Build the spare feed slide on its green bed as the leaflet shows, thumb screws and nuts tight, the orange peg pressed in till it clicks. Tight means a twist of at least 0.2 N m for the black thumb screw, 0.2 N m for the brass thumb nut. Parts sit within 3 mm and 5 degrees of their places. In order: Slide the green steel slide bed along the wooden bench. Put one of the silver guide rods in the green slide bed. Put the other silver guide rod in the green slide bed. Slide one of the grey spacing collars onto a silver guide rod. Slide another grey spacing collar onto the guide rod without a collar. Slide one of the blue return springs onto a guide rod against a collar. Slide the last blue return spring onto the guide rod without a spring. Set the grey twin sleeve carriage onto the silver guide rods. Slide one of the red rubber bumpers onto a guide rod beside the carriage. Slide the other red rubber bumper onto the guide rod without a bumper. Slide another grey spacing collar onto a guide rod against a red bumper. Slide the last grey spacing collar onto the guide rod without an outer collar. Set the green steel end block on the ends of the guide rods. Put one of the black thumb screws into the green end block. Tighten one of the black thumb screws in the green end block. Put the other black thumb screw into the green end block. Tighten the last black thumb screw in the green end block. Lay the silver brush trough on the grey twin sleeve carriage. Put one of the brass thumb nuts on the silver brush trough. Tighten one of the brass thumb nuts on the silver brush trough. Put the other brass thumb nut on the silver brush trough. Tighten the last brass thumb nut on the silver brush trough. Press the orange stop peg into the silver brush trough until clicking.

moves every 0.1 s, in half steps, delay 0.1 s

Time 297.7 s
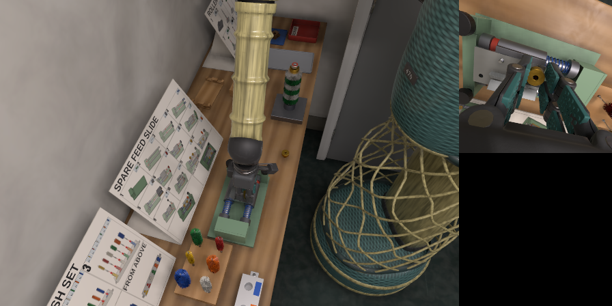C554 R503728374500600499476499403022e521570439

R500500500
hold
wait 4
R500500500500540500500
R500500500500580500500
R500500498500592502500e533478447
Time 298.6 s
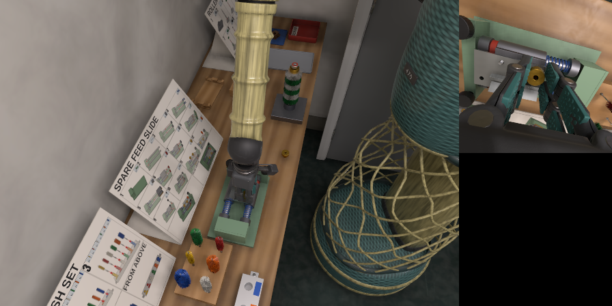C554 R503728374500600499464499407022e522569437

R500500498500588502500
R500500500500554500500
R500500500500518500500
hold
hold
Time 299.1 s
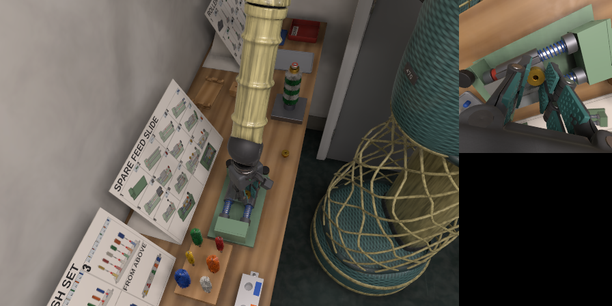C554 R503728374500600499418500443022e528565428

R500500500500500500511
hold
hold
hold
R500500500500476500500
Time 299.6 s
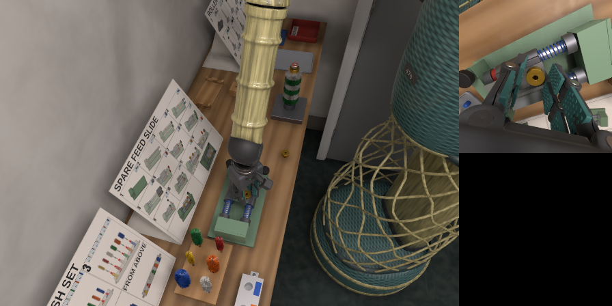C554 R503728374500600499418500443034e528565428

R500500500500432500500
R500500500500404500500e467522551
R500500500500396500500e463528560
R502502500500394500500
R500500500500396500500e466534557
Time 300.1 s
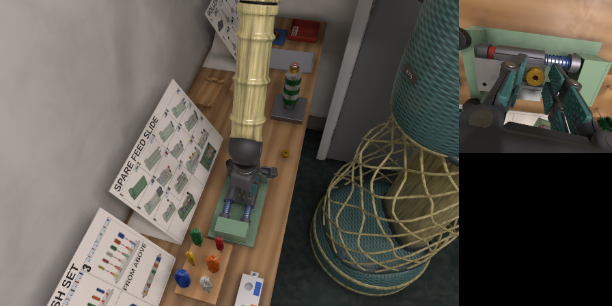C554 R503728374500600499469499405034e521570438

R502500498500396500500e466538557
R500500500500396500500
R500502500500396500500e474536546
R502502500500394500500
R502500500500394500500e479536541
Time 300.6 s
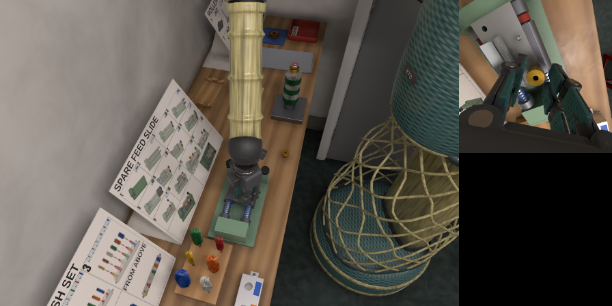C554 R503728374500600499564500423034e513579452

R502500498500396500500
R500500500500396500500e484534534
R500500500500396500500
R502500500500396500500e487530529
R502502500500398500500
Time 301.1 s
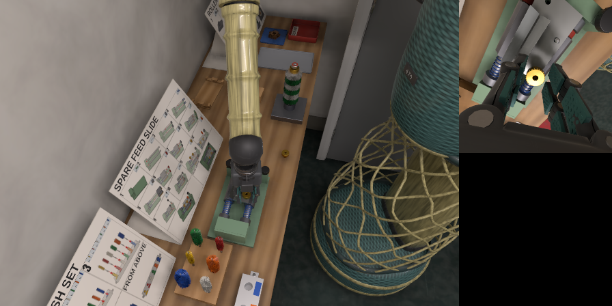C554 R502728374500600499599500514034e508588462

R500502500500400500500e490526524
R500500498500400500500
R500500500500400500500e493522518
R502500500500400500500
R502500500500400500500e494522513
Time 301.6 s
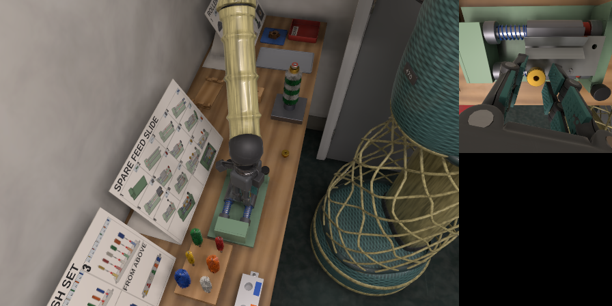C554 R502728374500600499544501590034e506595468

R500500498500400500500
R500500500500400500500e495520515
R502500500500400500500
R502502500500400500500e496518511
R500500500500400500500
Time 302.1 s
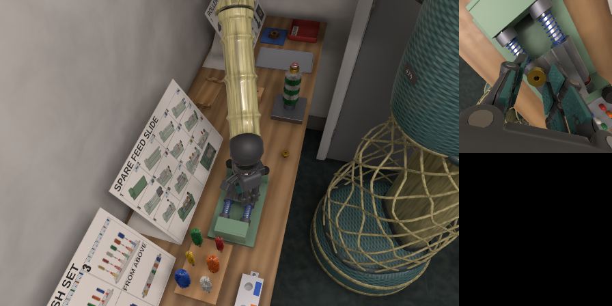C554 R503728374500600499451501587034e505600472

R500500500500406500500e496516513
R500498500500440500500
R500500500500478500500
hold
R502500498500500500480
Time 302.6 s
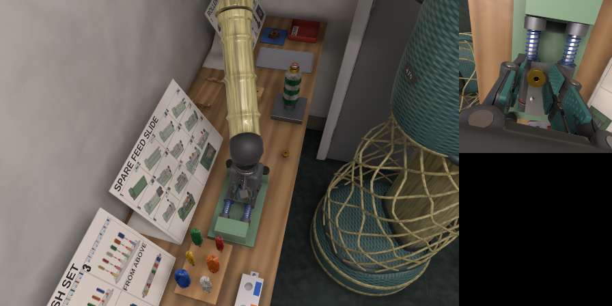C554 R502728374500600499408500539034e504603474

hold
hold
hold
R502500500500506500500
R502500500500540500500
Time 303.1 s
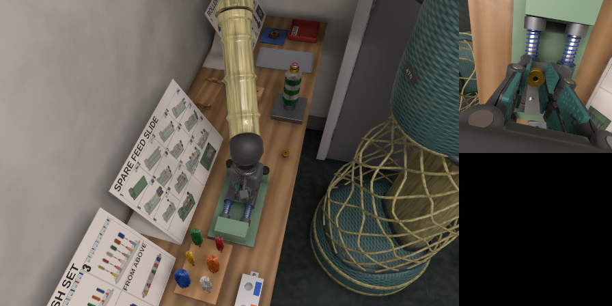C554 R502728374499600499408500539022e504603474

R502500500500578498500e502490491
R502500500500596500500e502490491
R502500500500600500500e502490491
R502500500500600498500
R502500500500600500500e504486487
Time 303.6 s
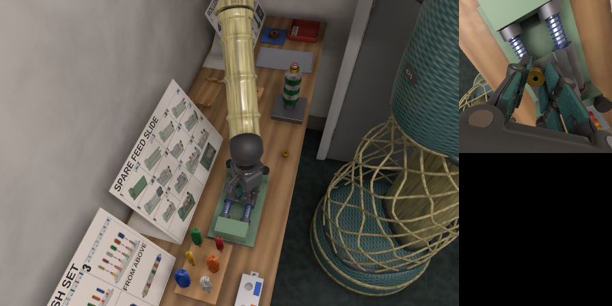C554 R502728374500600499454500589022e505600472

R502500500500602500500
R502500500500602500500e504484489
R502500498500600500500
R502500498500600500500e506480487
R502498498500600500500
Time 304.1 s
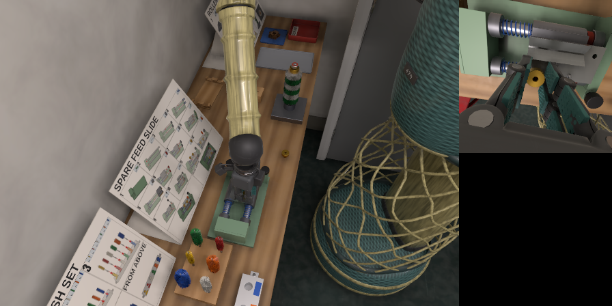C554 R502728374500600499547501588022e506595468

R502498498500600500500e507478484
R502498498500600500500
R502498498500600500500e510474478
R500498498500600500500
R500498498500602500500e513470471
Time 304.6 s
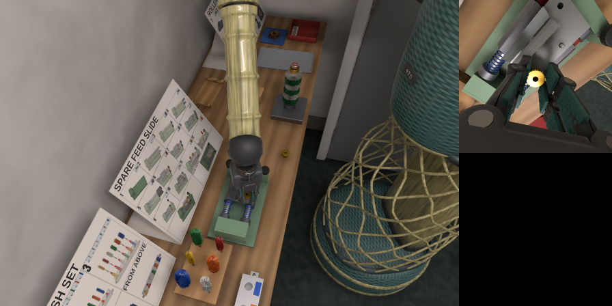C554 R503728374500600499599500512022e508589463

R500498498500604500500e514470469
R500498498500606500500e516468468
R500498500500606502500
R500498500500606502500e522464457
R500498500500606500500
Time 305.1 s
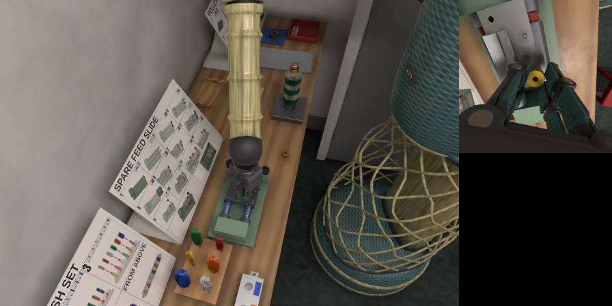C554 R503728374500600499563499423022e513580453

R498496500500604500500
R498496500500604500500e532464445
R498496500502606502500e533466447
R498496500502606502500
R498496500500604500500
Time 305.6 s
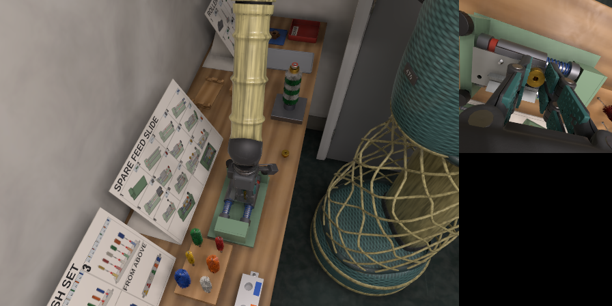C554 R503729374500600499467499406022e520571440

R498496500500592500500e535474449
R498496500502552502500
hold
hold
R500500500500500500500
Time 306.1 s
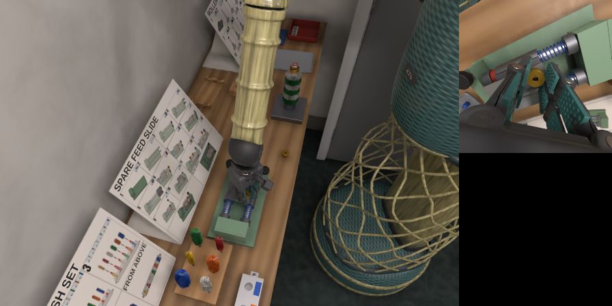C554 R503729374500600499418500443022e527566429

hold
hold
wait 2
R500500500500500500511
hold
hold
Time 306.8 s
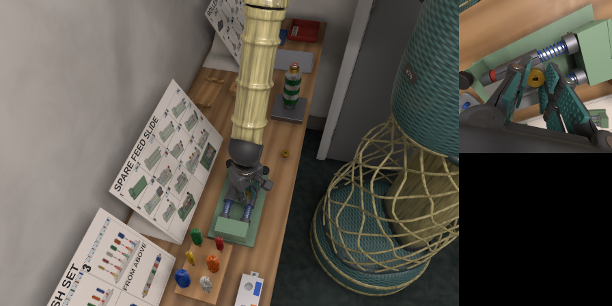C554 R503729374500600499417500443024e527566429

hold
R500498500500476500500
R500496500500434500500
R500498502500406500500e466520555
R502500502500398500500
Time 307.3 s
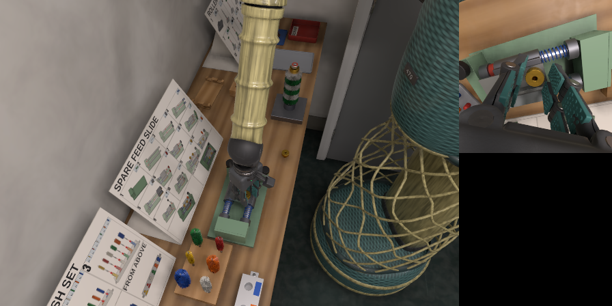C554 R503728374500600499433499426033e525567432

R500500502500396500500e464532560
R502500500500396500500
R502502500500398500500e469536553
R502502500500398500500
R500500498500398500500e476534545
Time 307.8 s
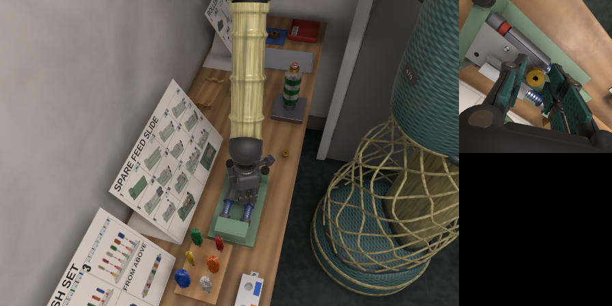C554 R503728374500600499526499403033e515576448

R500500498500398500500e476540545
R502500500500398500500
R500500500500398500500e484532534
R502500500500398500500
R502502500500398500500e487530529
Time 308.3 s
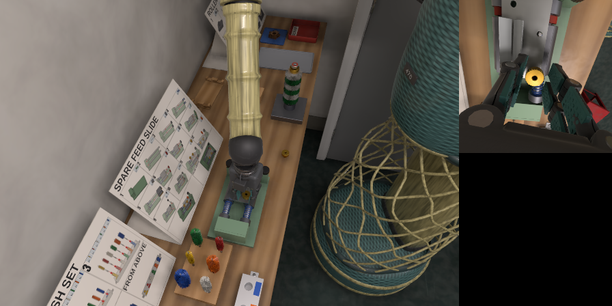C554 R503728374500600499595500469033e510585459

R502502500500398500500
R500502500500396500500e489528527
R500500500500396500500
R502500500500398500500e492524520
R500498498500398500500
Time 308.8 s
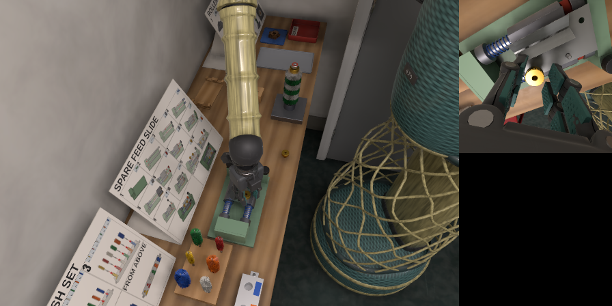C554 R503728374500600499578500562033e507593466

R500500498500398500500e493522518
R500500500500398500500
R500502500500398500500e495518517
R502500500500398500500
R502500500500398500500e496518513
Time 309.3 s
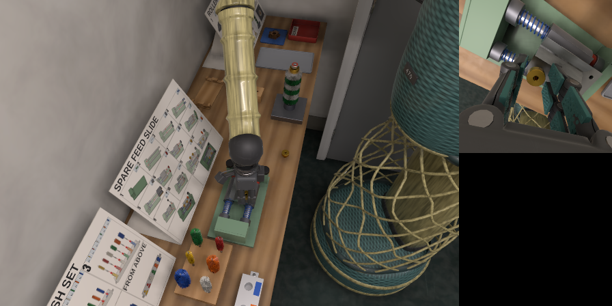C554 R502728374500600500491500600033e505599471

R500500498500398500500
R502500500500400500500e496518511
R500498500500420500500
R500502500500460500500
hold
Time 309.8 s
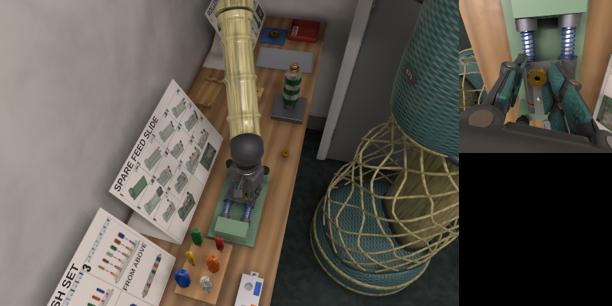C554 R503728374500600499415500553033e504602474

R502500500
R500498500500502500480
hold
hold
hold
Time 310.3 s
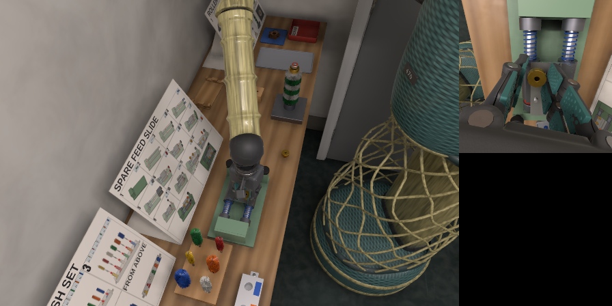C554 R502728374499600499413500550023e504602474

hold
hold
R502500500500518500500
R502500500500558500500e501496496
R502500500500590500500
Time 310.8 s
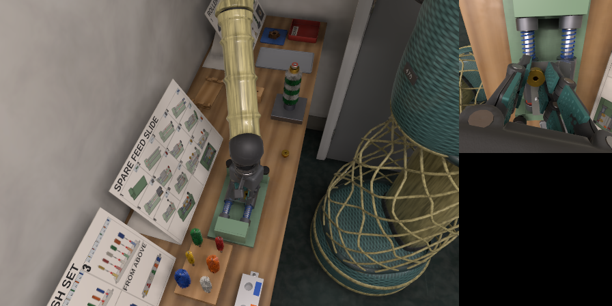C554 R502728374499600499420500560022e504602473

R502500500500600500500e502488491
R502500500500600500500
R502500500500600500500e503486493
R502500500500602500500
R502500500500602500500e505482485
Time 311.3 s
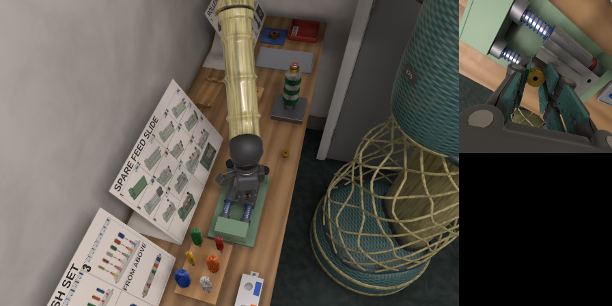C554 R502728374500600500493500600022e505599471

R502500500500600500500e505484485
R502500500500600500500e506482487
R502500500500600500500
R502500500500600500500e507478482
R502500500500600500500
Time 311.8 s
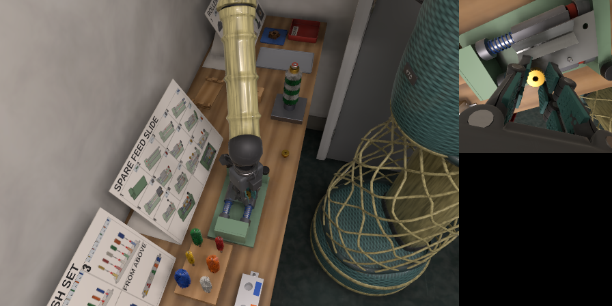C554 R503728374500600499584500555022e507593466

R502500500500600500500e508476480
R502498500500600502500e510476478
R502498500500602500500
R502498500500604500500e516468464
R500498500500604502500e517466462
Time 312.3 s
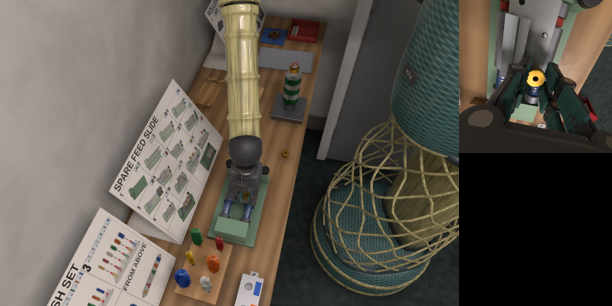C554 R503729374500600499592499461022e509587460

R500498500500604500500
R500498500500606500500e521466459
R500498500502606500500
R500498500502604500500e527464450
R500496500500604502500e529464450
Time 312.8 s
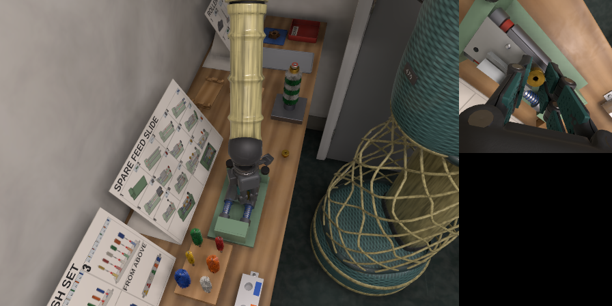C554 R503729374500600499516499401022e514577449

R500496502500606502500
R500496502502606500500
R500496500502604500500e537468440
R498496500502604500500
R498496500502572502500e527482460
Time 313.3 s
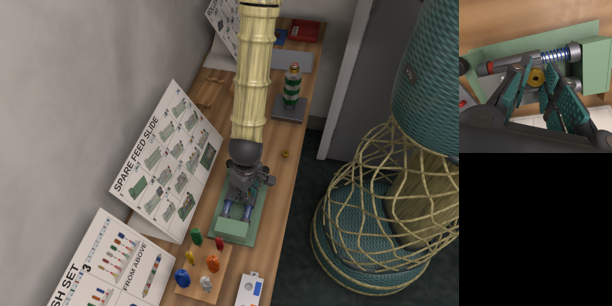C554 R503729374500600499424499434022e523569434

R498496500502530502500
hold
hold
R500496502500498500511
hold
